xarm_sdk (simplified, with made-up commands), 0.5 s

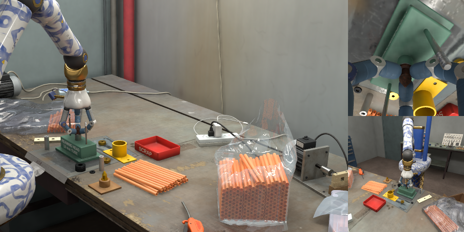R 483 202 77, 0 0 -100, 100 1 0, 12, tips 0 -15 133, 12 7 133, -12 7 133. Base. Camera -387 -1312 718, 61 72 -32, 77 -64 2
arm.set_servo_cartesian([483.3, 202.4, 77.0, -180.0, 0.1, 90.6])
arm.set_gripper_position(72)
arm.move_thumb(0.0, -14.6, 132.8)
arm.move_index(11.7, 7.0, 133.1)
arm.move_middle(-12.0, 6.9, 133.1)
base.move(0.0, 0.0, 0.0)

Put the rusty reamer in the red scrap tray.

arm.set_servo_cartesian([483.5, 202.5, 77.0, -180.0, 0.1, 90.6])
arm.set_gripper_position(0)
arm.move_thumb(0.0, -9.3, 129.4)
arm.move_index(2.9, 2.0, 127.5)
arm.move_middle(-3.4, 1.5, 127.5)
base.move(-0.1, -0.1, 0.0)
